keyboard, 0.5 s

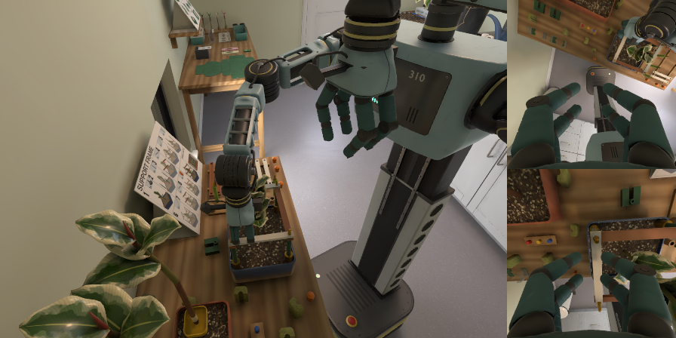R -60 591 432, 1 100 1, -6 -1 100, 25, tips 19 -21 131, 19 21 131, -19 21 131, -19 -21 131. L 130 240 346, 0 100 0, -45 0 89, 30, tips 19 23 131, 19 -23 131, -19 -23 131, -19 23 131. Base. Camera 834, -4 65 76, 100 6 0

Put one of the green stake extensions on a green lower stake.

R> a44 r32 w62 e9 index 0 0 1 L> s1 x1
